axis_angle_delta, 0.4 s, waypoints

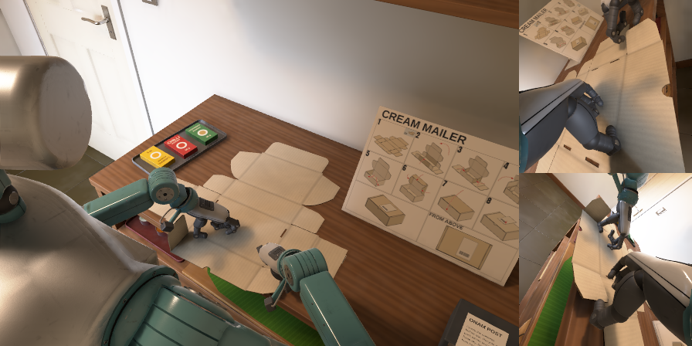R 398 -163 24, 17 2 -98, 47 88 10, 31, tips 15 15 108, 16 78 108, 6 44 74. L 441 38 -1, 0 0 -100, -64 77 0, 30, tips 15 -16 107, 16 -78 107, 6 -44 74. Base. Camera -75 -425 847, 63 39 -68, 50 -86 -3

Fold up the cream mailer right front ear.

right position: 0.1 3.3 3.5; rotation: 0.28 0.17 -0.94 1.1; gripper: 2.8; thumb: 0.2 0.2 -0.2; index: 0.0 0.0 0.0; middle: 0.0 0.0 0.0
left position: -0.1 0.0 -0.6; rotation: -0.88 0.46 -0.13 0.3; gripper: 3.0; thumb: 0.1 0.1 0.0; index: 0.0 0.0 0.0; middle: 0.0 0.0 0.0
base: 0.0 0.0 0.0
